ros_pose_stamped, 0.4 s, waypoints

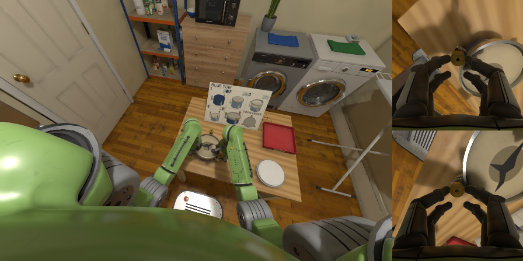R 411 -64 872, 0 1 -100, 79 61 0, 26, tips 18 -21 147, 18 21 146, -18 20 147, -18 -20 147. L 396 114 874, 0 -1 -100, 85 -53 1, 25, tips 18 20 147, 18 -20 147, -18 -21 146, -18 20 146. Base. Camera 97 18 1627, 49 13 -86, 26 -97 0
right_pose: {position: {x: 0.4110, y: -0.0641, z: 0.8723}, orientation: {x: -0.440, y: -0.898, z: -0.002, w: 0.001}}
right_gripper: {position: 0.0260}
right_thumb: {thumb_x: 0.0182, thumb_y: -0.0207, thumb_z: 0.1467}
right_index: {index_x: 0.0184, index_y: 0.0213, index_z: 0.1463}
right_middle: {middle_x: -0.0184, middle_y: 0.0195, middle_z: 0.1468}
right_ring: {ring_x: -0.0184, ring_y: -0.0196, ring_z: 0.1468}
left_pose: {position: {x: 0.3955, y: 0.1139, z: 0.8740}, orientation: {x: 0.875, y: 0.485, z: 0.000, w: 0.004}}
left_gripper: {position: 0.0247}
left_thumb: {thumb_x: 0.0180, thumb_y: 0.0203, thumb_z: 0.1469}
left_index: {index_x: 0.0184, index_y: -0.0205, index_z: 0.1468}
left_middle: {middle_x: -0.0184, middle_y: -0.0207, middle_z: 0.1463}
left_ring: {ring_x: -0.0184, ring_y: 0.0203, ring_z: 0.1464}
base: {forward: 0.0000, left: 0.0000, turn_left: 0.000}

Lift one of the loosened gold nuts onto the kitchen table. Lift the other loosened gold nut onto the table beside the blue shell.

right_pose: {position: {x: 0.4124, y: -0.0617, z: 0.8723}, orientation: {x: -0.347, y: -0.938, z: -0.002, w: 0.002}}
right_gripper: {position: 0.0086}
right_thumb: {thumb_x: 0.0186, thumb_y: -0.0135, thumb_z: 0.1450}
right_index: {index_x: 0.0184, index_y: 0.0135, index_z: 0.1442}
right_middle: {middle_x: -0.0184, middle_y: 0.0091, middle_z: 0.1444}
right_ring: {ring_x: -0.0184, ring_y: -0.0092, ring_z: 0.1443}
left_pose: {position: {x: 0.3999, y: 0.1130, z: 0.8740}, orientation: {x: 0.821, y: 0.571, z: 0.000, w: 0.003}}
left_gripper: {position: 0.0070}
left_thumb: {thumb_x: 0.0183, thumb_y: 0.0104, thumb_z: 0.1441}
left_index: {index_x: 0.0184, index_y: -0.0078, index_z: 0.1427}
left_middle: {middle_x: -0.0184, middle_y: -0.0090, middle_z: 0.1428}
left_ring: {ring_x: -0.0184, ring_y: 0.0084, ring_z: 0.1429}
base: {forward: 0.0006, left: 0.0006, turn_left: 0.000}
